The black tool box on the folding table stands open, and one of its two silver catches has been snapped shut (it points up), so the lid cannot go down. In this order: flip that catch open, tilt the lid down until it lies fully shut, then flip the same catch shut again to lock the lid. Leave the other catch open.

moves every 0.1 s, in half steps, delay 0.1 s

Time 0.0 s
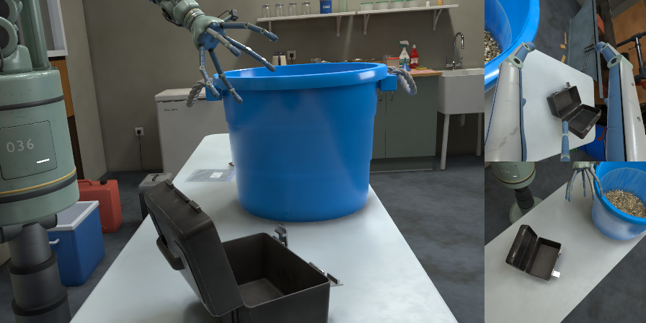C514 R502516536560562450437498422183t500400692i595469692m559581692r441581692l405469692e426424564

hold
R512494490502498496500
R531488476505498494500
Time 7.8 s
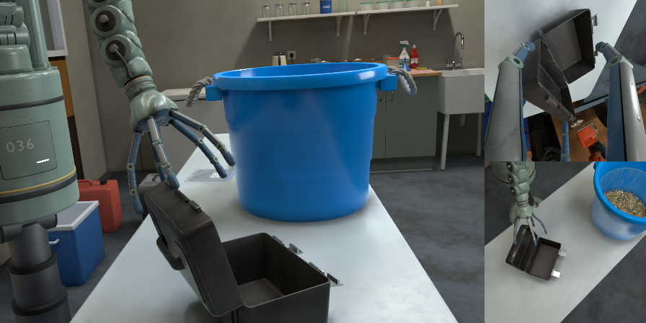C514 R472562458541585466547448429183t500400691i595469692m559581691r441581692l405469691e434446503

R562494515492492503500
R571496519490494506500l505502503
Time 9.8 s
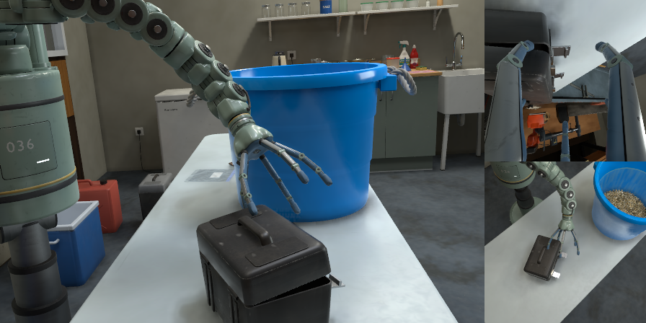C514 R519582483542571443574437476183t500398691i595469692m559581691r441581692l405469691e451488520

R495490518510490512500t500505502
R497476523509494509500t500500501
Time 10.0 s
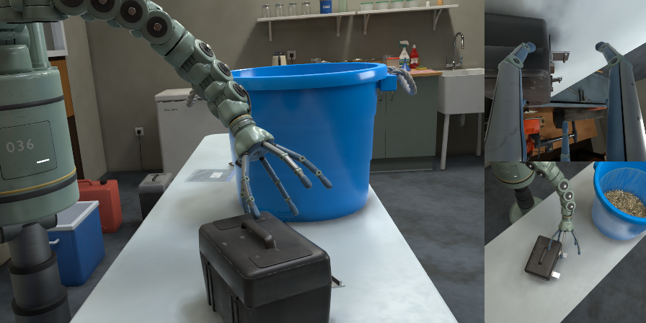C514 R519585484542575449578441478183t500403692i595469692m559581691r441581692l405469691e452486519

R508466524508496502500t500497499
R525474529512498495500t500496499
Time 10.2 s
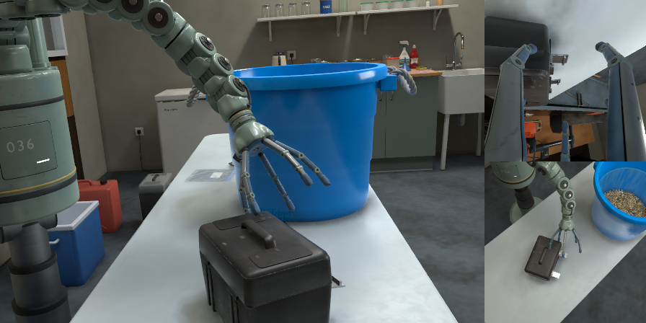C514 R518583486541577451580444479183t500404693i595469692m559581691r441581692l405469691e452481521

R552492543519498485500t500497499
R564516554525498482500
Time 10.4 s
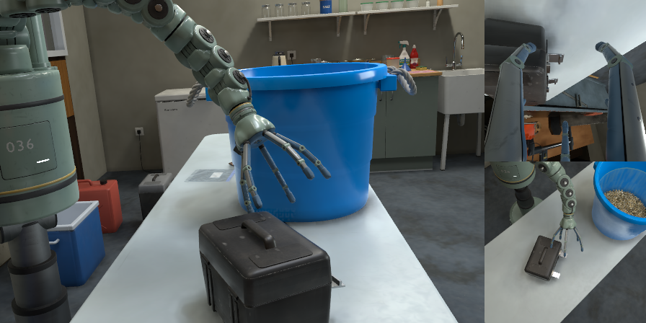C514 R520580490542579455580444477183t500401692i595469692m559581691r441581692l405469691e453478522

R555544558529498484500
R536568557529496488500
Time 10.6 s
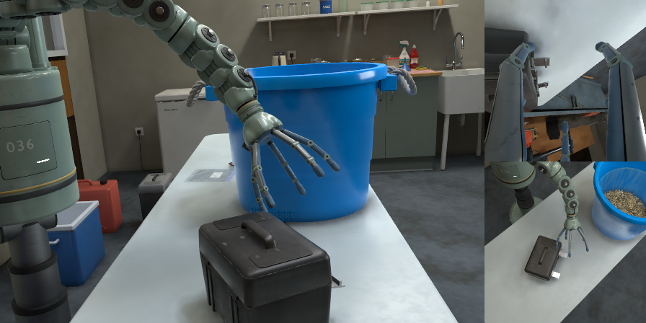C514 R528581496547580462576442472183t500400692i595469692m559581691r441581692l405469691e454481520

R519584546523498491500
R507588535517498493500e510568503
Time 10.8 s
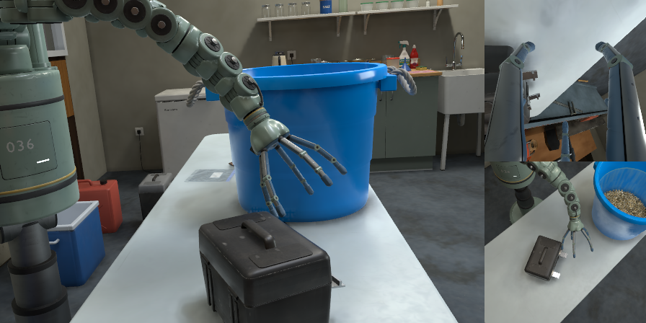C514 R532587503550581470574442467183t500400692i595469692m559581691r441581692l405469691e454488518

R500576525512500495500e511550513
R497552514506500497500e503538506
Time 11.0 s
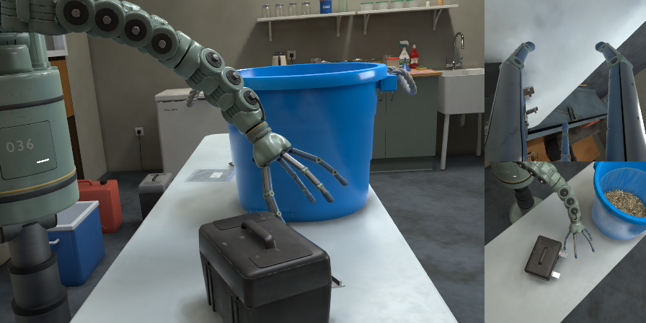C514 R533594506551582474573443464183t500400692i595469692m559581691r441581692l405469691e455496519

R497528505e499522502
Re500506500
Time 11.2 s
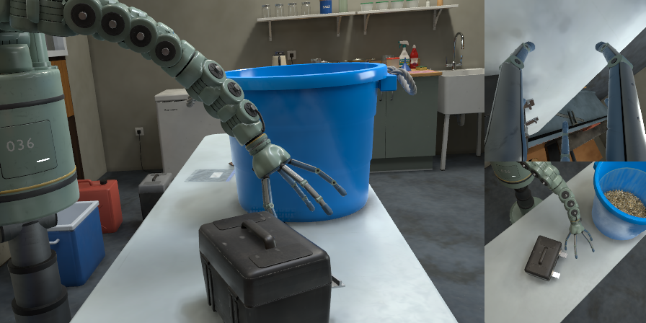C514 R533603509553582477573443462183t500400692i595469692m559581691r441581692l405469691e456500520

hold
hold
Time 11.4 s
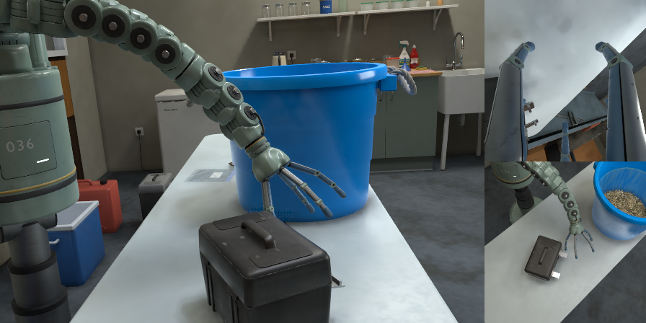C514 R533603509553582478572443462183t500400692i595469692m559581691r441581692l405469691e456500520

hold
hold
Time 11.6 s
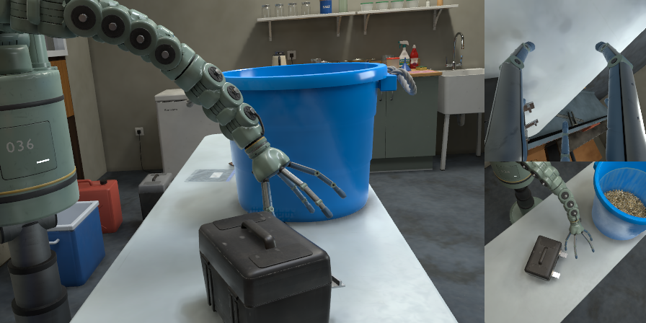C514 R533604509553582478572443462183t500400692i595469692m559581691r441581692l405469691e456501520

R508514493503498499500
R516526486505496496500e507528490
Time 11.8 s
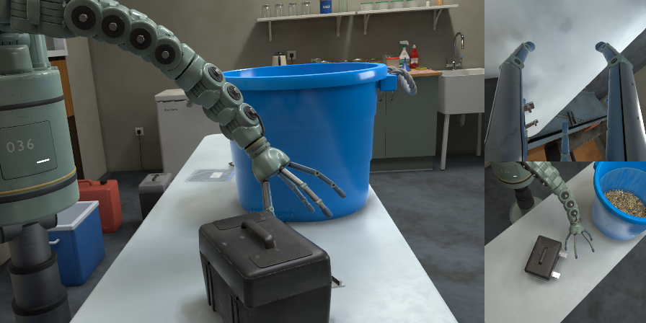C514 R533604509553582478572443462183t500400692i595469692m559581691r441581692l405469691e456501520

R521526482503494495500e506526489
R518514482501494494500
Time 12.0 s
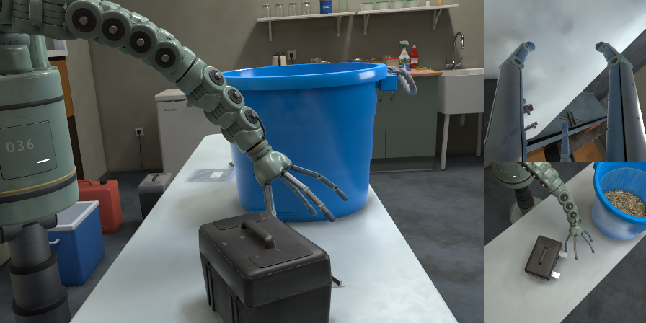C514 R534605508554582479572443461183t500400692i595469692m559581691r441581692l405469691e457503519

R513498489498496495500
R512484499497496496500
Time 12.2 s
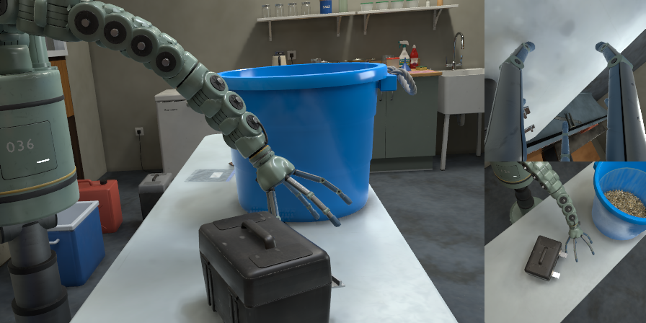C514 R537608505556581481572441463183t500400692i595469692m559581691r441581692l405469691e457505518

R509470505496496500500
R503466499
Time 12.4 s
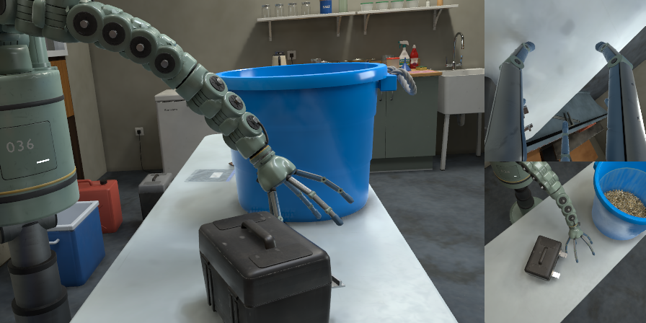C514 R538606506557580481571440464183t500400692i595469692m559581691r441581692l405469691e457505517

R496466495496498503500
R490466493
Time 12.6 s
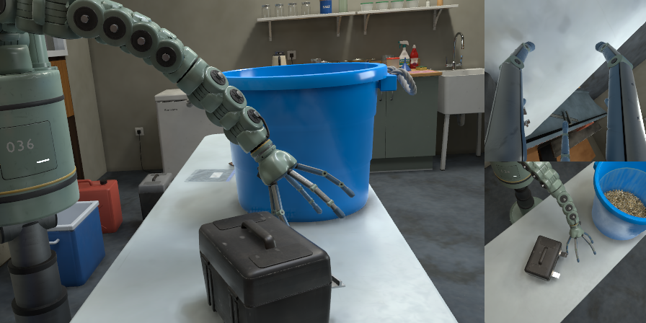C514 R538603506557580481572440465183t500400692i595469692m559581691r441581692l405469692e457501518

R489466492497500505500
R481472488l498499499
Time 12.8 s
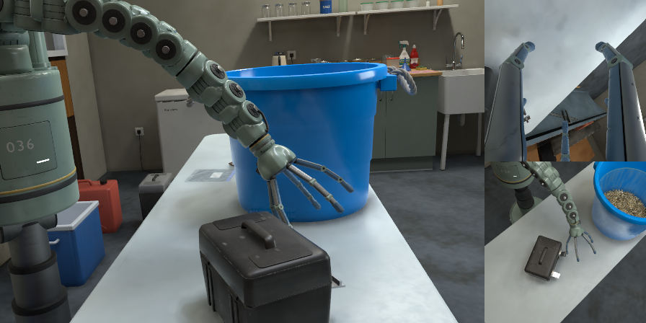C514 R538599506557580480572440466183t500400692i595469692m559581691r441581692l406470692e457497518

R480478492499500506500
R482482491l497499499
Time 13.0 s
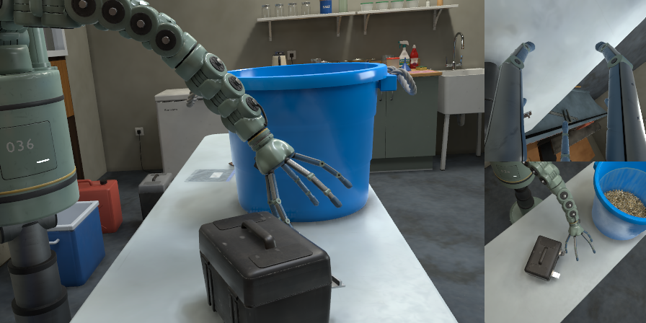C514 R536596505556580480573441466183t500400692i595469692m559581691r441581692l406470692e458493518

R488490494500500504500l497499499
R492500498
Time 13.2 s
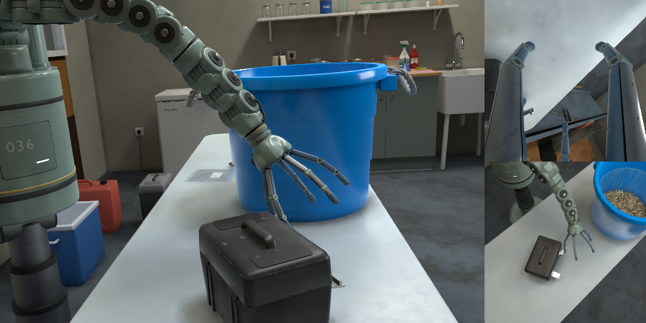C514 R534594503555581479574441466183t500400692i595469692m559581691r441581692l405469691e457490517

Rl501500500
hold
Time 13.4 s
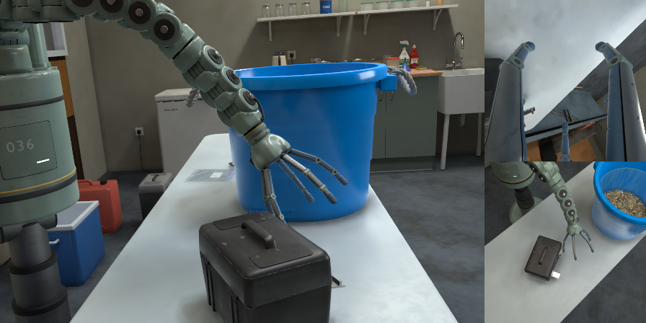C514 R533594503554582480575442466183t500400692i595469692m559581691r441581692l404469691e458489517

hold
R503490515
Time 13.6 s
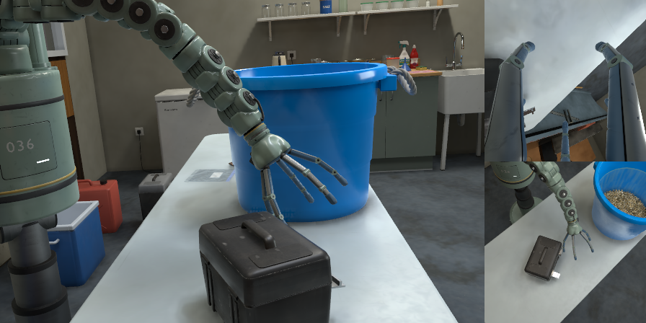C514 R533594503554582480575443467183t500400692i595469692m559581691r441581692l404469691e458489518

R505478530499500502500
R503460529498498504500
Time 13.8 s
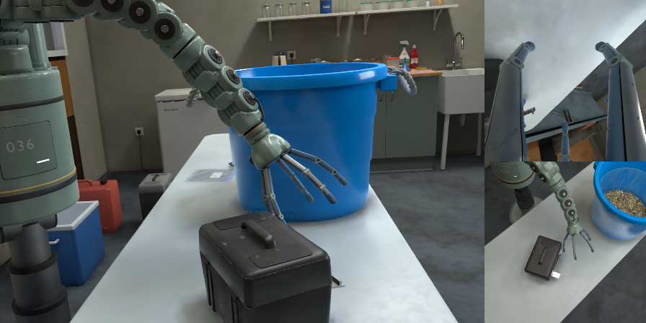C514 R533594504554582480575443466183t500400692i595469692m559581691r441581692l405469691e458488519

R501446516
R499428502495498502500
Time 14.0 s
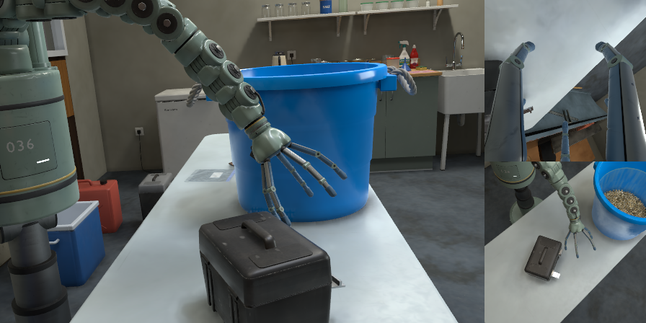C514 R534590508553582479575443467183t500400692i595469692m559581691r441581692l405469691e459484522

R495416497492496503500
R496406498492496503500
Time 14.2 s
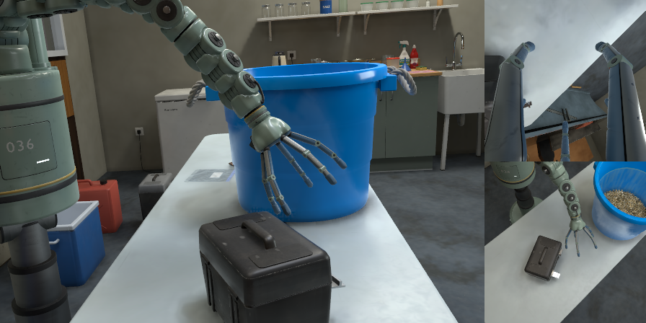C514 R534583508553582479576443469183t500399692i595469692m559581691r441581692l405469691e458478524

R495410497495496502500
R495428497495498502500
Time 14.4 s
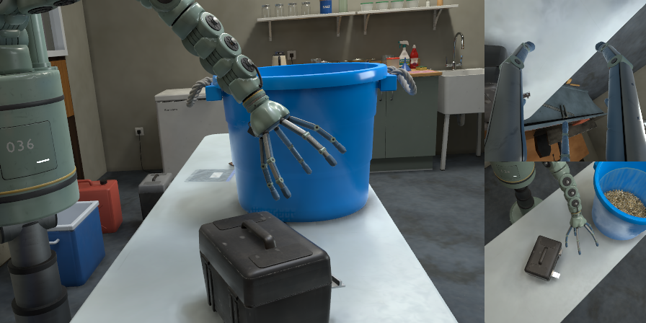C514 R534573508554581478576442472183t500400692i595469692m559581691r441581692l405469691e458468526

R496444498495500502500
R494472499496500503500
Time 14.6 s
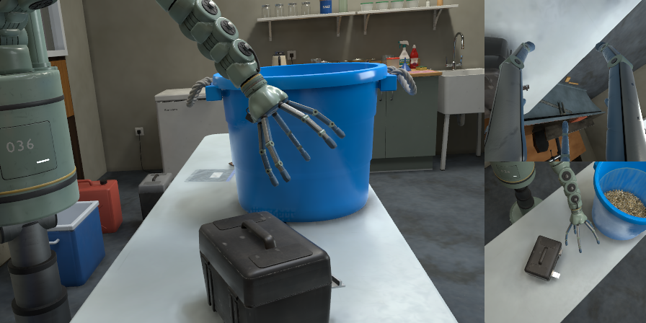C514 R533564507554581477576441474183t500400692i595469692m559581691r441581692l405469691e456461527

hold
hold
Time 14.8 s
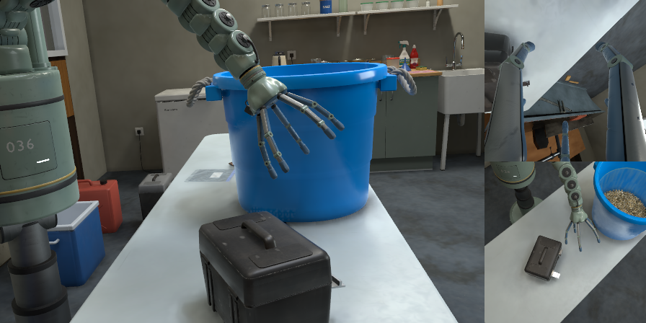C514 R533561507554581476577441475183t500400692i595469692m559581691r441581692l405469691e456458528

hold
hold
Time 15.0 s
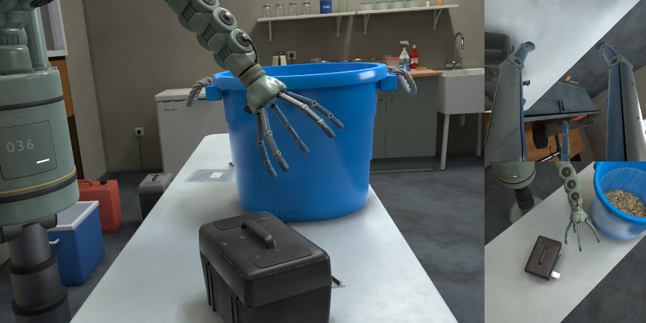C514 R533561507554581476577441475183t500400692i595469692m559581691r441581692l405469691e456458528

hold
hold
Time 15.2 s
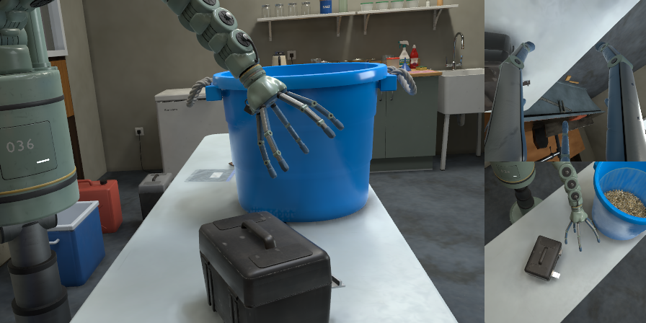C514 R533561507553581476577442475183t500400692i595469692m559581691r441581692l405469691e456458528

hold
hold
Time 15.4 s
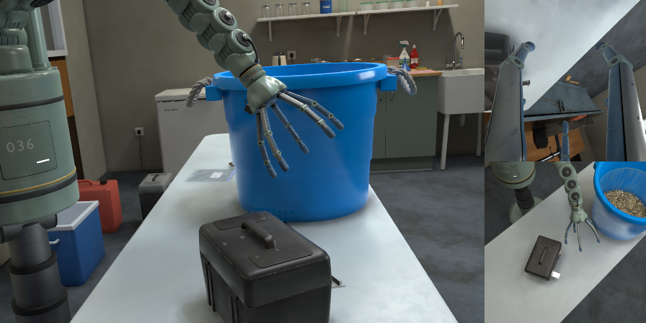C514 R533561507553581476577442475183t500400692i595469692m559581691r441581692l405469691e456458528

hold
hold
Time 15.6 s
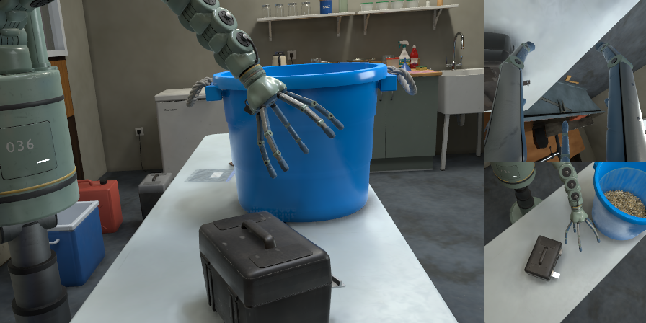C514 R533561507553581476577442475183t500400692i595469692m559581691r441581692l405469691e456458528

hold
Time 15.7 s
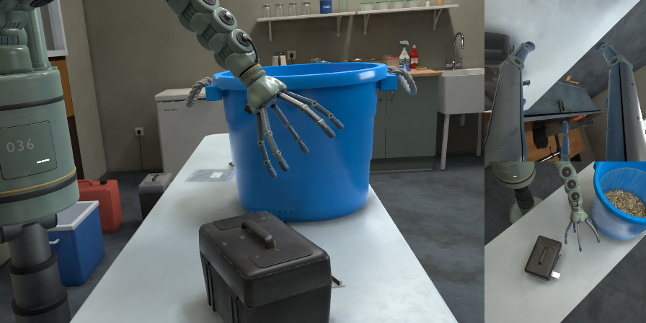C514 R533561507553581476577442475183t500400692i595469692m559581691r441581692l405469691e456458528

hold
hold
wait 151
done
